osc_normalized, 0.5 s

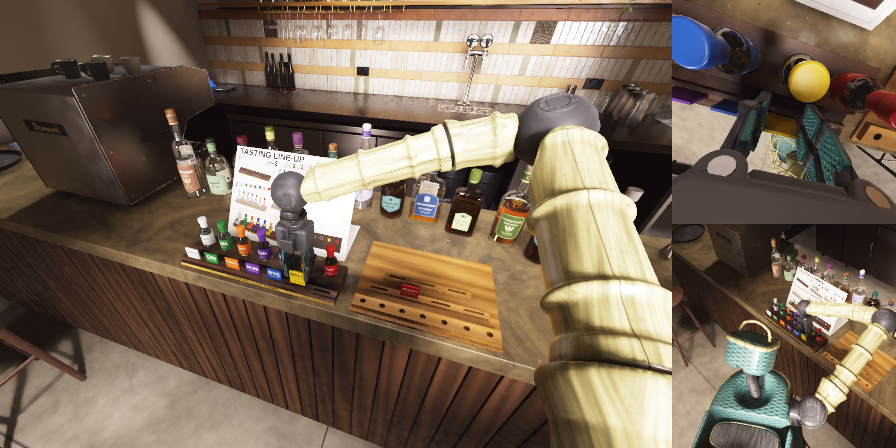R 686 -78 75, 0 0 -100, -57 -82 0, 43. Base. Head -16 36. Camera 134 -24 617, 78 -22 -59, -27 -96 0

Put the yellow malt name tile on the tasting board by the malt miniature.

[0.000, -0.003, -0.076, 0.000, 0.000, 0.000, 0.43, 0.000, 0.000, 0.000, 0.000, 0.000]
